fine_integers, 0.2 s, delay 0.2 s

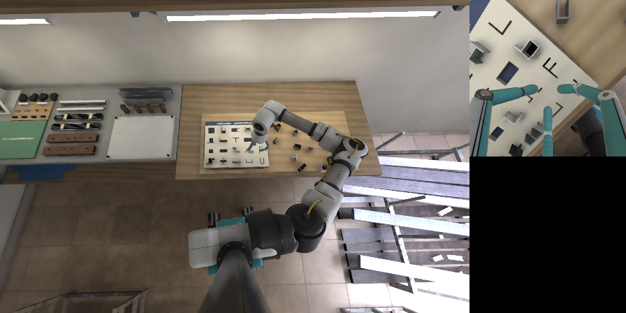R 461 -193 935, -1 1 -100, -100 -6 1, 37, tips 0 -25 200, 21 13 200, -22 13 200. Base. Camera 33 -16 1975, 36 -5 -93, -14 -99 0
46076,-19275,93452,-22917,21481,131,3735,0,-2524,20003,2137,1260,19982,-2175,1271,19970,0,0,0

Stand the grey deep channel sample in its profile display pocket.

50603,-30495,93128,-23271,21081,49,3716,0,-2518,20006,2119,1260,19985,-2179,1284,19964,0,1,-2
